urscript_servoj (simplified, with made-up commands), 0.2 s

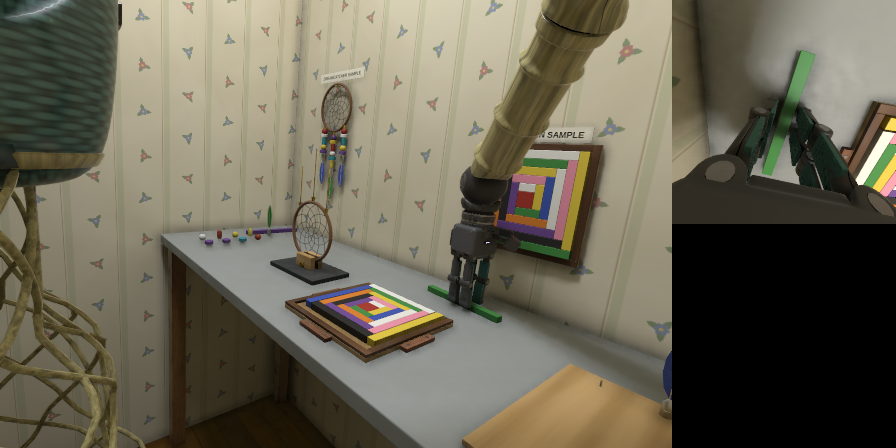R joints 96 33 43 87 -80 -46 -36, 786 -245 28, 0 1 -100, -99 12 0, 28. Torso joints 777. Camera 105 -618 289, 63 75 -18, 77 -63 8
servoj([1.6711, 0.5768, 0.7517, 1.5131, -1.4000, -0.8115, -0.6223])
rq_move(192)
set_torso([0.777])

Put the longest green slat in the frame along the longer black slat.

rq_move(255)
